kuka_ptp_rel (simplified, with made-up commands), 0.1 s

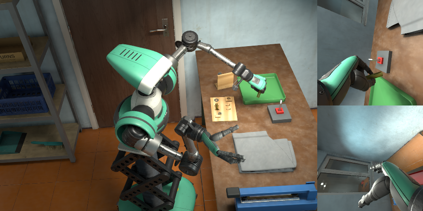R joints 63 1 16 126 -11 -96 101, 515 -365 565, 96 23 17, 28 -88 -39, 96, tips 15 -12 123, 21 106 124, 4 106 125, -13 107 122, -28 104 102. L joints -46 112 40 102 60 -44 18, 575 411 169, 17 47 -87, -93 36 1, 4, tips 15 -32 124, 16 -58 126, 7 -45 63, -10 -42 56, -22 -41 51. Torso joints 271. Base. Camera 564 -1276 1574, -26 70 -67, 96 26 -10

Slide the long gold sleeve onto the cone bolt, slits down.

L: PTP_REL {A1 -0.28, A2 1.51, A3 -0.05, A4 -0.71, A5 -2.62, A6 0.92, A7 -0.26}
L: GRIP(0.5)
